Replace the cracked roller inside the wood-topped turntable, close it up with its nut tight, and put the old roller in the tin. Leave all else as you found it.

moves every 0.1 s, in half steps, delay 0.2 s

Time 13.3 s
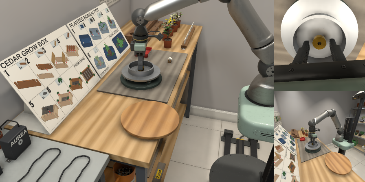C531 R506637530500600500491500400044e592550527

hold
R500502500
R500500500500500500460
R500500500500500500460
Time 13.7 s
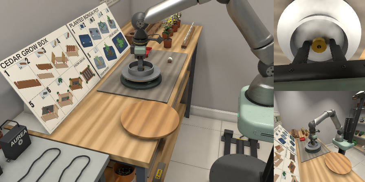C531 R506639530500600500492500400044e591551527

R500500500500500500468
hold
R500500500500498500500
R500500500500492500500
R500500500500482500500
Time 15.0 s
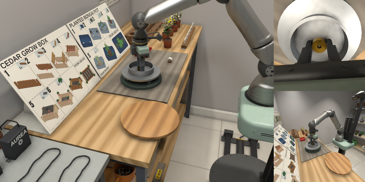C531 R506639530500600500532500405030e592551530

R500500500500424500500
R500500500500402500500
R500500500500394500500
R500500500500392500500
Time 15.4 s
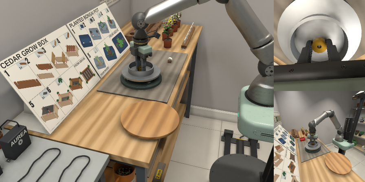C531 R506639530500600500572500430030e592552533

R500500500500392500500e500514535
R500500500500392500500
R500500500500392500500
R500500500500392500500
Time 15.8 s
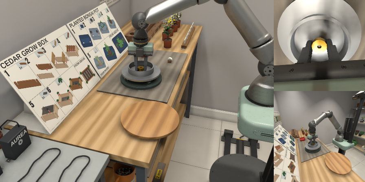C531 R506639530500600500600500505030e592555540

R500500500500392500500
R500500500500396500500
R500500500500416500500
R500500500500440500500
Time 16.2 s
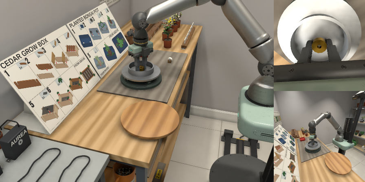C531 R506639530500600500564500577030e593558547

R500500500500468500500
hold
R500500500500498500500
hold
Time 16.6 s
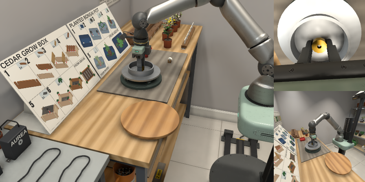C531 R506639530500600500531500595030e592559549

hold
R500500500500500500510
R500500500500500500509
hold
hold
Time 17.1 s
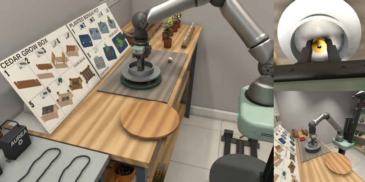C531 R506639530500600500531500595040e592559549

R500500500500504500500
R500500500500524500500
R500500500500548500500
R499500498500574500500
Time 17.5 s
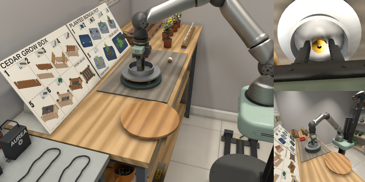C531 R506639530500600500538500592039e592559548

R499500498500596500500e499488477
R500500500500606500500
R501500502500608500500
R500500500500608500500
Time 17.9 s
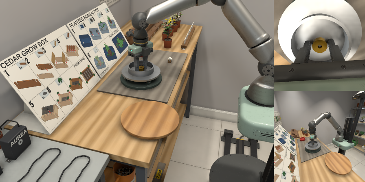C531 R506639530500600500588500548039e593556543

R500500500500608500500
R500500500500608500500
R500498500500606500500
R500500500500606500500
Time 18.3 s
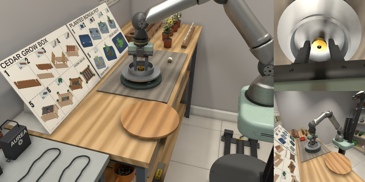C531 R506639530500600500595500468039e592553536

R500500500500608500500
R500500500500608500500
R500500500500608500500
R500500500500608500500e497496482
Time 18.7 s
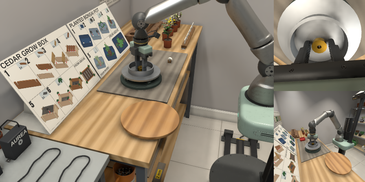C531 R506639530500600500542500409039e592551530

R500500500500608500500
R500500500500608500500
R501500497500606500500
R500500500500608500500
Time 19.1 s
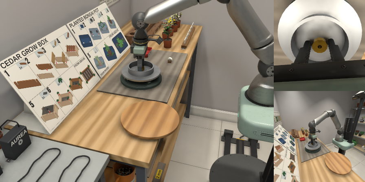C531 R506639530500600500462500408039e591550525

R500500500500608500500
R500500500500608500500
R500500500500608500500
R500500500500608500500
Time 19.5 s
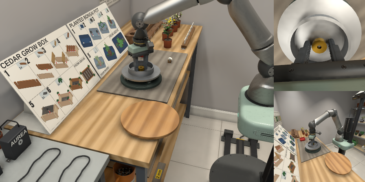C531 R506639530500600500406500465039e590549519

R500500500500606500500
R500498500500606500500
R500500500500608500500
R500500500500608500500
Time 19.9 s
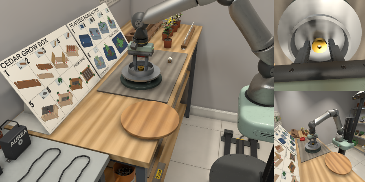C531 R506639530500600500411500545039e589549514

R500500500502604499500
R500500500502584499500
R499500498501560502500
R500500500501532502500e502498499
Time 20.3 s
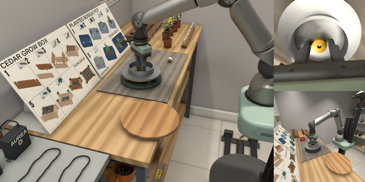C531 R506639530501600500465500594039e588550509

R500500500500510500500
hold
hold
R500500500500500500461
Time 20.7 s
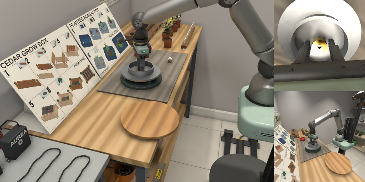C531 R506639530500600500479500598039e589550509

hold
hold
hold
R500500500500496500500
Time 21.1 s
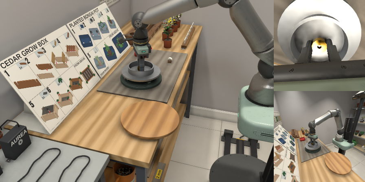C531 R506639530500600500480500598030e589550509

R500500500500476500500
R500500500500452500500
R500500500500424500500
R500500500500404500500
R500500500500394500500
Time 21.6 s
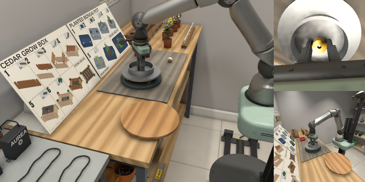C531 R506639530500600500455500589030e589550511

R500500500500392500500
R500500500500392500500
R500500500500392500500
R500500500500392500500
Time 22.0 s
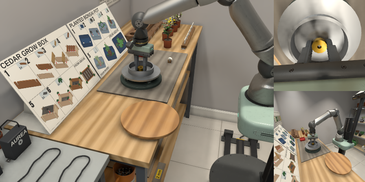C531 R506639530500600500405500530030e590549516

R500500500500392500500
R500500500500394500500
R500500500500392500500
R500500500500392500500
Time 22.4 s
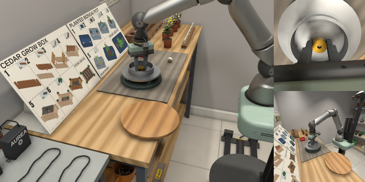C531 R506639530500600500413500450030e591549521

R500500500500392500500e503506532
R500500500500392500500
R500500500500392500500
R500500500500392500500
